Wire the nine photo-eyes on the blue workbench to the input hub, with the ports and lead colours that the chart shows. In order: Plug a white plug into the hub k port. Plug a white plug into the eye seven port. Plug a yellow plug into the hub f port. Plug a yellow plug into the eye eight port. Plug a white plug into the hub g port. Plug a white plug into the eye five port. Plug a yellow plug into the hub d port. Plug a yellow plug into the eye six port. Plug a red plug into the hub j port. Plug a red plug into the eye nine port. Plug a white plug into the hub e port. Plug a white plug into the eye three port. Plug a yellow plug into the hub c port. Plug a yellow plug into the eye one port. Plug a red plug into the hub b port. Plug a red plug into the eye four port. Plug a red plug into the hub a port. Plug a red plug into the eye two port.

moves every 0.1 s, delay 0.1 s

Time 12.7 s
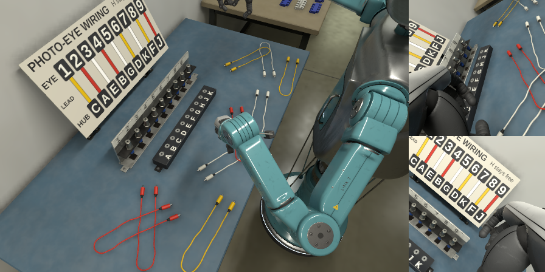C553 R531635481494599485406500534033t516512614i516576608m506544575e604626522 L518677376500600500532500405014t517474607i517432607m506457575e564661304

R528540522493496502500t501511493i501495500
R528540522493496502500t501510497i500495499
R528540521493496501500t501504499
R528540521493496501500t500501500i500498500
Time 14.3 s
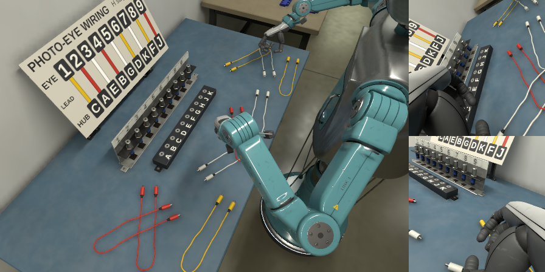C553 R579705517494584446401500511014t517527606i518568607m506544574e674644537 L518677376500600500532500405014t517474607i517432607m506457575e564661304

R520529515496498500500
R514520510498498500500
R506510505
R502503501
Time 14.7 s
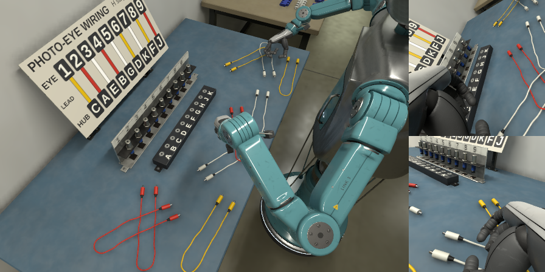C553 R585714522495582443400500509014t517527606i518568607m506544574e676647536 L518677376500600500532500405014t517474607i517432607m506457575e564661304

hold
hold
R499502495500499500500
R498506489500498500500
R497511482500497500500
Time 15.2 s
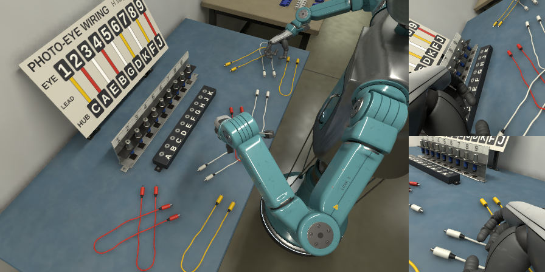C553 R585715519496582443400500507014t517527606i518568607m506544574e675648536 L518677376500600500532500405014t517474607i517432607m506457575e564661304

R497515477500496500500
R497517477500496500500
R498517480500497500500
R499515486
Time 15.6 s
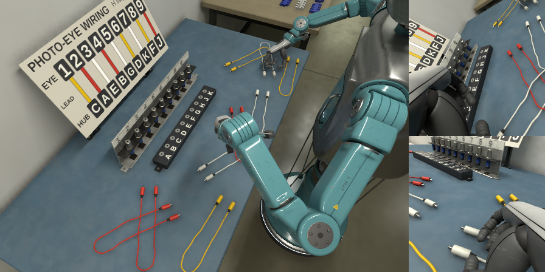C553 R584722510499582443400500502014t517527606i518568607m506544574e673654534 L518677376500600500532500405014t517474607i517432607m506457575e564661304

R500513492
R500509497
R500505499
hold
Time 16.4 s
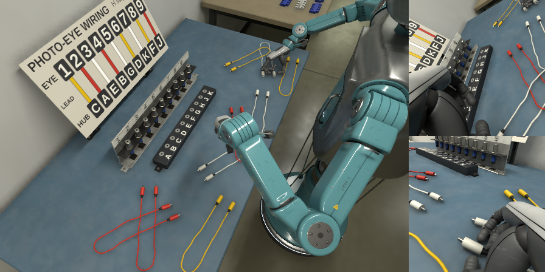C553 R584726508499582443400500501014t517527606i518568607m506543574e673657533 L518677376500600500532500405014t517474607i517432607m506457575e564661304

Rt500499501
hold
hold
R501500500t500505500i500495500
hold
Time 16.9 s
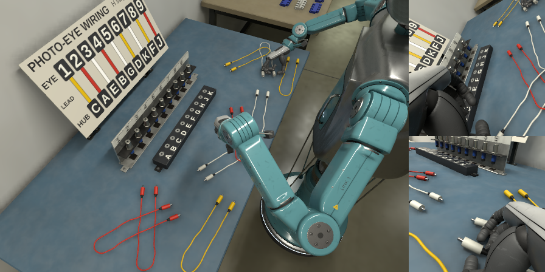C553 R584726508499582443400500501014t518526606i518568607m506543574e673656533 L518677376500600500532500405014t517474607i517432607m506457575e564661304

Ri500495500
Ri501495500
Rt500501500i501495500
Rt500502500i500495500
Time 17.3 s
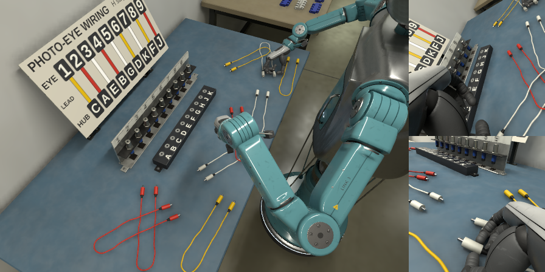C553 R584726508499582443400500501006t518531606i518562608m506543574e673656533 L518677376500600500532500405014t517474607i517432607m506457575e564661304

Rt500503500i500495500
Rt500501500i500499500
Rt500506496i501494496m500500499
R500501500t502514492i503487491m500500497
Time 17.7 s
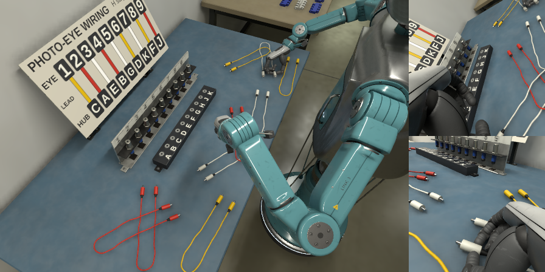C553 R584726508499582443400500501003t518532607i518558608m506543574e673656533 L518677376500600500532500405014t517474607i517432607m506457575e564661304

Rt502520488i504481487
Ri504483488m500500497
R500498500t502520489i504481488m500500497
R500494500m500500497
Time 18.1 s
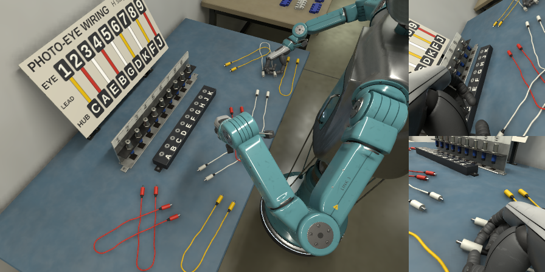C553 R584726508499582443400500501001t518534605i519557607m506544571e673656533 L518677376500600500532500405014t517474607i517432607m506457575e564661304

R499487500t503520488m500500497
R498479499502500500500
R495475496508499500500m500500497
R490476493516498499500
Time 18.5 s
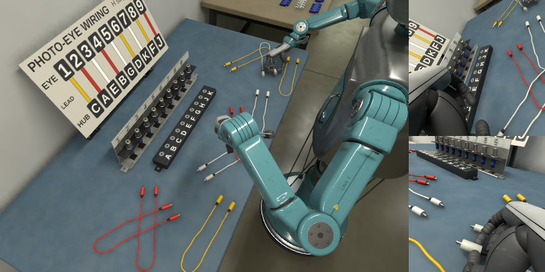C553 R584719508499584445400500501001t517534606i519557608m506544567e674651535 L518677376500600500532500405014t517474607i517432607m506457575e564661304

R486477490522498500500m500500497
R484479489525499501500
R483480489527499501500
R482480489529499501500m500501499
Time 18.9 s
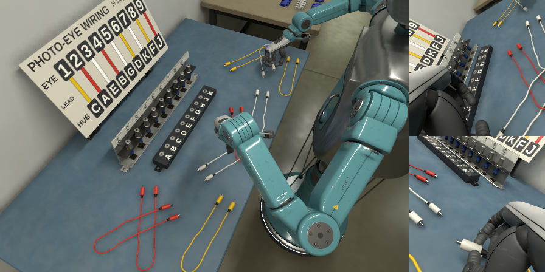C553 R578711504501597476400500498001t518535606i519557608m507544564e669649537 L518677376500600500532500405014t517474607i517432607m506457575e564661304

R481480489530499501500
R480481489529499501500e459523494
R477484487528498502500
R470489484527496502500
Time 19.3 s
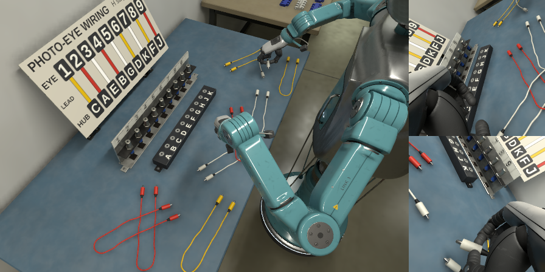C553 R571703502499599513400500497001t518535606i519557608m506545563e657657535 L518677376500600500532500405014t517474607i517432607m506457575e564661304

R464495481525494502500
R460499478523493503500
R458501477522493504500
R457502478522492504500
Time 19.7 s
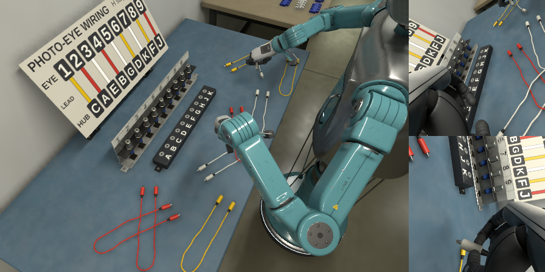C553 R553699494492585551401498488001t518535606i519557608m506545563e629668523 L518677376500600500532500405014t517474607i517432607m506457575e564661304

R456503478522492504500e457503472
R456504478521492505500e461500471
R457504479520492506500e466500470
R457504479518492506500e470499470
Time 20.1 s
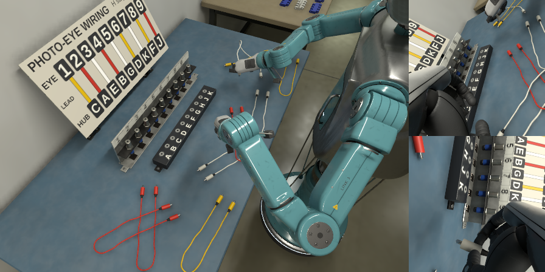C553 R533700486480564574403497476001t518535606i519557608m506545563e611669510 L518677376500600500532500405014t517474607i517432607m506457575e564661304

R457503480514493505500e473497470
R456502481507494503500e475495472
R457503482502494502500e478494474
R461505485500494501500
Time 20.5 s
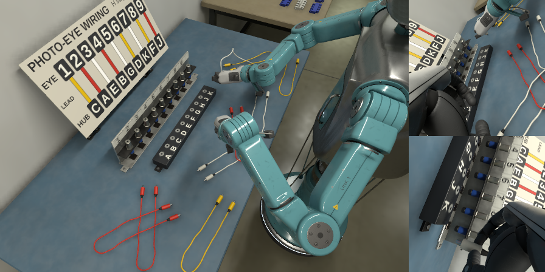C553 R514699477469549582406495467001t518535606i519557608m506545563e600667497 L518677376500600500532500405014t517474607i517432607m506457575e564661304

R468509489500495500500
R479515497
R489519503499498500500
R496517506
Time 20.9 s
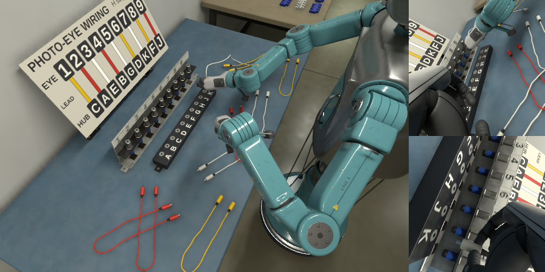C553 R502703474465548581407495463001t518535606i519557608m506545563e596666490 L518677376500600500532500405014t517474607i517432607m506457575e564661304

R499511504
R500506502
hold
hold
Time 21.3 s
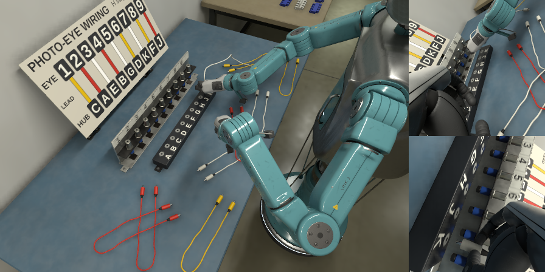C553 R501707475464548580408494462001t518535606i519557608m506545563e596667490 L518677376500600500532500405014t517474607i517432607m506457575e564661304

hold
hold
hold
hold
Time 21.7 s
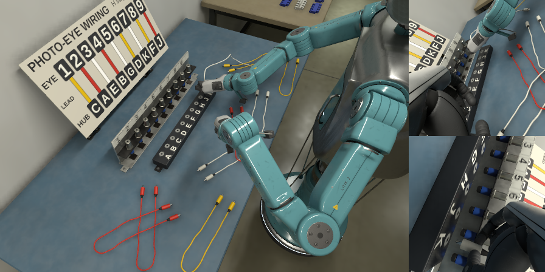C553 R501707475464548580408494462001t518535606i519557608m506545563e597667490 L518677376500600500532500405014t517474607i517432607m506457575e564661304

R500503501502500500500
R500506501504500500500
R500508500504500500500
R500507500
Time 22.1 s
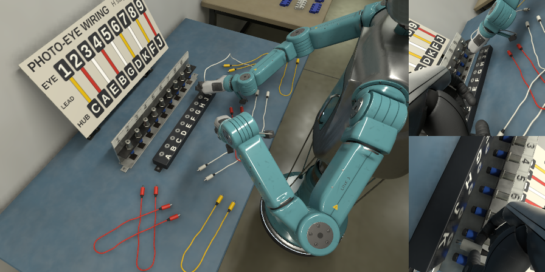C553 R501709475464545582408496462001t518535606i519557608m506545563e596668488 L518677376500600500532500405014t517474607i517432607m506457575e564661304

R500506501
R500505501
hold
R501503500
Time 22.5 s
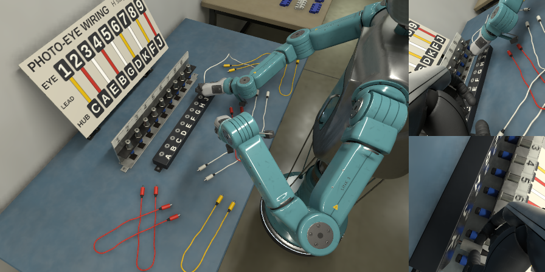C553 R501711475464545582408496462001t517535606i519557608m506545563e597669487 L518677376500600500532500405014t517474607i517432607m506457575e564661304

hold
hold
R501504501
R502506501
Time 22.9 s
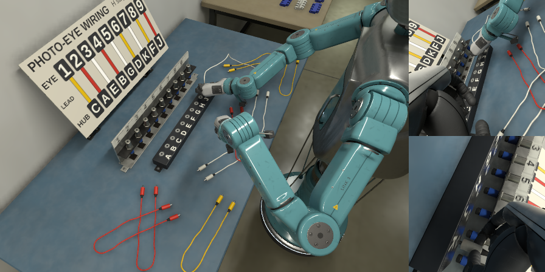C553 R501711475464545582408496462001t517535606i519557608m506545563e597669487 L518677376500600500532500405014t517474607i517432607m506457575e564661304

R503508501
R503509501
R503510501
R503511501t504519489i504480486
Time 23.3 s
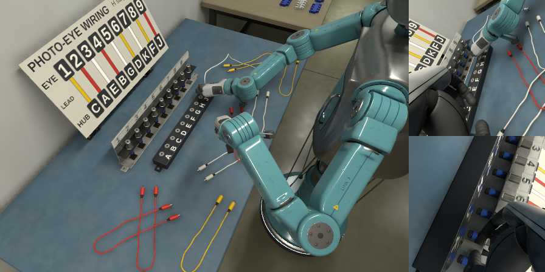C553 R502712475464544582408495462001t516535606i518557608m506545563e597669487 L519677376500600500532500405014t517474607i517432607m506457575e564661304

R503512502
R503512502
hold
R503509501t504519488
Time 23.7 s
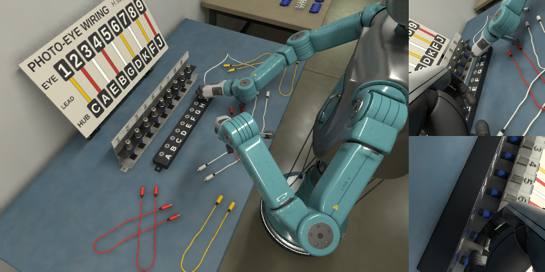C553 R502713475463544582408495462001t516535606i519557608m506545563e597670486 L519677376500600500532500405014t517474607i517432607m506457575e564661304

R502507501
R502505500
R502503500
R502501500
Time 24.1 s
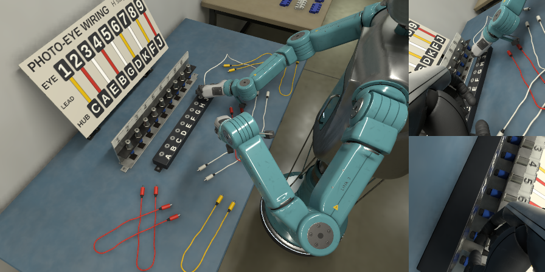C553 R501713475464545582408495462001t516535606i519557608m506545563e597670487 L518677376500600500532500405014t517474607i517432607m506457575e564661304

hold
hold
hold
hold
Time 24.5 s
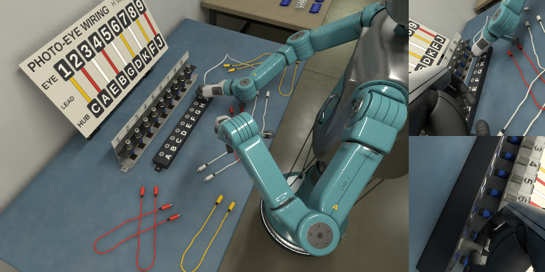C553 R501713475464545582408496462001t517535606i519557608m506545563e597670487 L518677376500600500532500405014t517474607i517432607m506457575e564661304

R500500500500500500500
hold
hold
hold
Rt502517490i503483488
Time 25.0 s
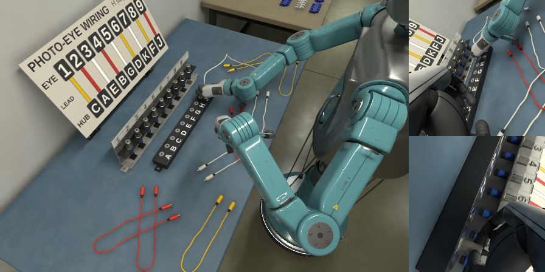C553 R501713475464545582408495462001t517535606i519557608m506545563e597670487 L518677376500600500532500405014t517474607i517432607m506457575e564661304

Rt501508496i501492496
Rt500499500i500499500
Ri500501500
Rt500498500i500502500
Rt500498500i500502499
Rt500497500i500502500
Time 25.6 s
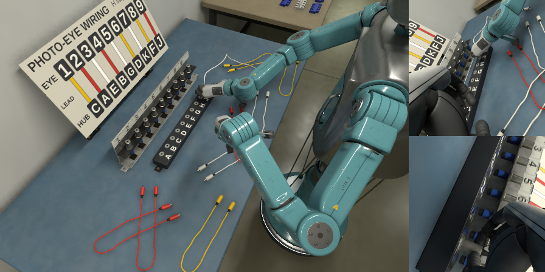C553 R502713475464545582408496462005t517532606i519560608m506545563e597670487 L518677376500600500532500405014t517474607i517432607m506457575e564661304

Ri500502500
hold
R502498496t501500500i499502500m500499505
R505497492i499503500m500500506
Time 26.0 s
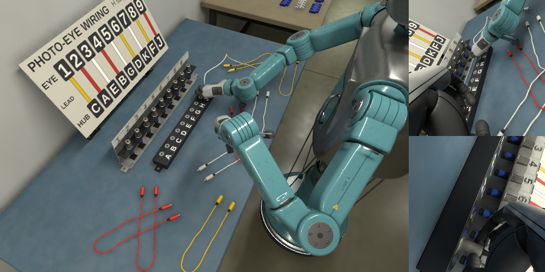C553 R502713475464545582408496462008t517530606i518562608m507544564e597670487 L518677376500600500532500405014t517474607i517432607m506457575e564661304

R509492483t500499500m500500506
R512485475m500500506
R514479467t500497500i500503499
R516476463t500499500i500501499m500500503
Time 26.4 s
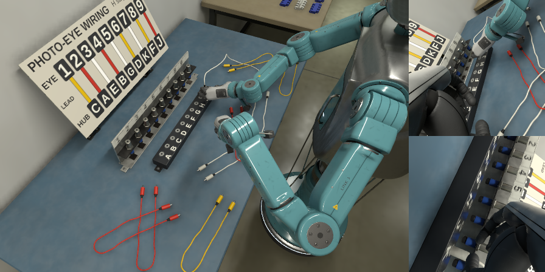C553 R507707465464545582408496461010t517529606i518565608m507544572e597670485 L518677376500600500532500405014t517474607i517432607m506457575e564661304

R515471466t500497500i500503500
R512467473m500500501e491491492
R507470485
R502476494e492488500
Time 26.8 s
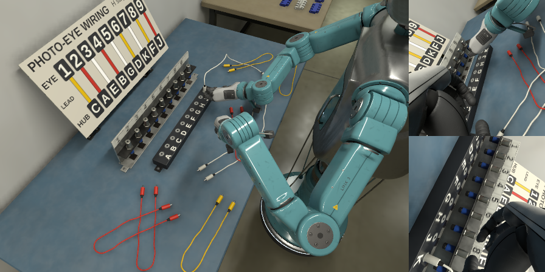C553 R512694453464545582408496461015t518526606i518568608m506544574e594668482 L518677376500600500532500405014t517474607i517432607m506457575e564661304

R500485499e494490502
hold
hold
hold
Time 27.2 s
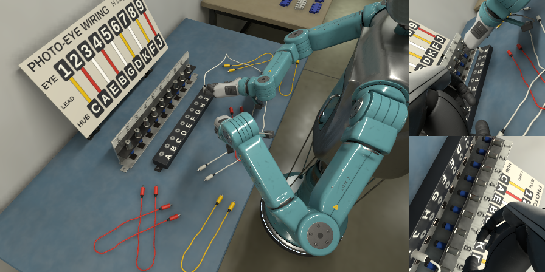C553 R512690453464545582408496462015t518526606i518568608m506544574e593665482 L518677376500600500532500405014t517474607i517432607m506457575e564661304

B500500503
B500500514
B500500531
B500499547
B499499557
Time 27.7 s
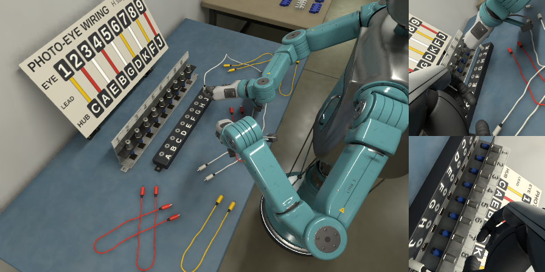C553 R509690444459545579410496456015t518526606i518568608m506544574e586665478 L521677368500600500538500408014t517474607i517432607m506457575e574661297

B499499561
B499499558
B500499550
B500500536
